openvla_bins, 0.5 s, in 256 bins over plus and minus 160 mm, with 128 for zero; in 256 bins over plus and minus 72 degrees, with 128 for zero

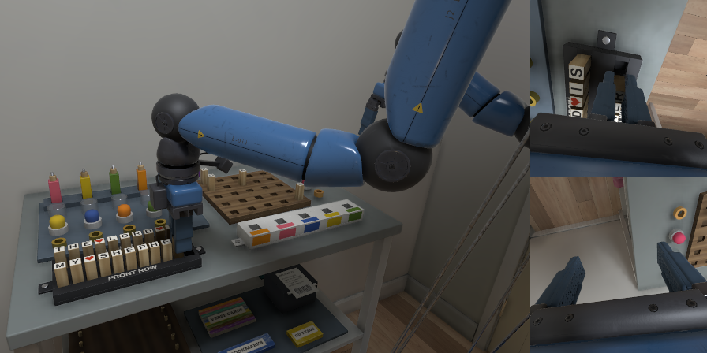R 296 -117 932, -19 86 48, -86 8 -50, 94. L -150 116 638, -6 92 38, 49 36 -80, 14. Base. Camera 1255, 6 -92 -38

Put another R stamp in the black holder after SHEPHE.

128 128 128 128 128 128 255 128 130 129 128 128 128 74 128 128 128
